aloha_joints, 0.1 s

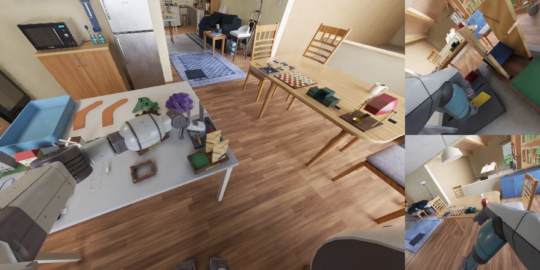R joints -14 55 86 138 71 -99 90, 338 -594 607, 73 31 -61, 36 -93 -5, 119, tips 21 -14 152, 30 130 154, 6 130 155. L joints 66 31 -76 87 66 -43 -27, 722 -21 54, 23 1 -97, -27 96 -5, 1, tips 21 -46 152, 30 -67 154, 5 -68 154. Torso joints 554. Base. Head -4 48. Camera 127 -6 732, 66 -5 -75, -8 -100 0
[1.152, 0.538, -1.320, 1.515, 1.153, -0.746, -0.470, 0.01, 0.021, -0.046, 0.152, 0.030, -0.067, 0.154, 0.005, -0.068, 0.154, -0.247, 0.967, 1.494, 2.406, 1.238, -1.732, 1.567, 1.00, 0.021, -0.014, 0.152, 0.030, 0.130, 0.154, 0.006, 0.130, 0.155, 0.554, 0.000, 0.000, 0.000, -0.076, 0.843]

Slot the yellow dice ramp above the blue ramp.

[1.153, 0.539, -1.319, 1.518, 1.152, -0.747, -0.468, 0.00, 0.023, -0.063, 0.147, 0.029, -0.056, 0.150, 0.006, -0.062, 0.152, -0.247, 0.967, 1.495, 2.406, 1.239, -1.732, 1.567, 1.00, 0.021, -0.014, 0.152, 0.030, 0.130, 0.154, 0.006, 0.130, 0.155, 0.554, 0.000, 0.000, 0.000, -0.076, 0.843]
